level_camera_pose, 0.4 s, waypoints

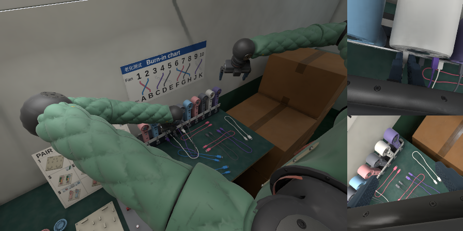R 286 457 809, 5 88 47, 99 0 -10, 110. L -81 720 703, -26 88 39, 83 -1 56, 11. Base. Camera 842, -4 66 75, 100 5 0
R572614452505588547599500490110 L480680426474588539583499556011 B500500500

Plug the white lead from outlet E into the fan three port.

L480680426474588539583499556026
